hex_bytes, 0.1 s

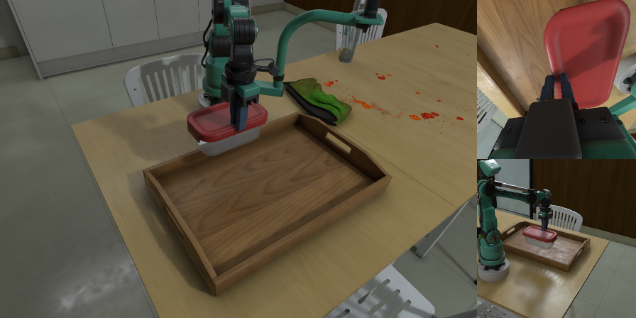R 14 360 520, 0 100 0, -55 0 83, 11. Camera 519, 3 66 75, 100 -4 0

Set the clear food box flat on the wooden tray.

79C6F182D800800800FEA
